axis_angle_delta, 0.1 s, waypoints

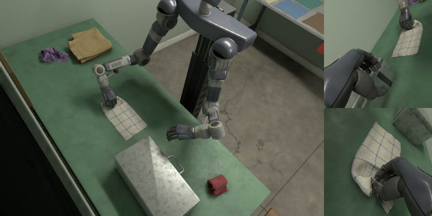R 510 -172 813, 0 0 -100, 6 100 0, 0, tips 15 43 121, 21 57 124, 4 57 124, -13 56 122, -27 58 109. L 419 308 973, 22 -26 -94, -61 72 -34, 45, tips 14 -17 124, 21 -77 125, 4 -77 125, -13 -77 122, -28 -79 110. Base. Camera 936 664 2041, -43 -40 -80, -77 63 10

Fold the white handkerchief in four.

right position: 0.0 0.4 -0.2; rotation: -0.26 0.85 0.46 0.1; thumb: 0.3 2.0 -0.9; index: -0.1 -1.3 -0.4; middle: 0.1 -0.5 -0.2; ring: 0.0 -0.2 0.0; little: 0.0 -0.3 0.0
left position: 0.0 -0.1 0.0; rotation: -0.29 0.44 0.85 0.3; gripper: 4.5; thumb: 0.0 0.0 0.0; index: 0.0 0.0 0.0; middle: 0.0 0.0 0.0; ring: 0.0 0.0 0.0; little: 0.0 0.0 0.0
base: 0.0 -0.1 0.0
